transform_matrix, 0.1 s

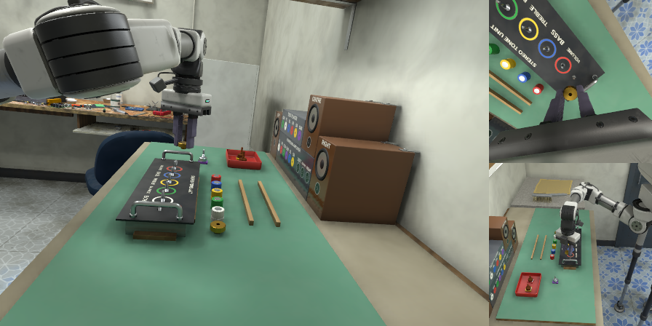R 651 106 103, 0 -1 -100, -77 63 -1, 24. Base. Camera 579 -616 272, 29 92 -27, 95 -27 12
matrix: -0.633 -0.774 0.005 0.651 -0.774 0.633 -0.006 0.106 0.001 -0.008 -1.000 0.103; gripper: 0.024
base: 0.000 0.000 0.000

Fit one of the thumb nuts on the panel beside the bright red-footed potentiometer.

matrix: -0.563 -0.827 -0.003 0.639 -0.827 0.563 -0.009 0.108 0.009 -0.003 -1.000 0.101; gripper: 0.000
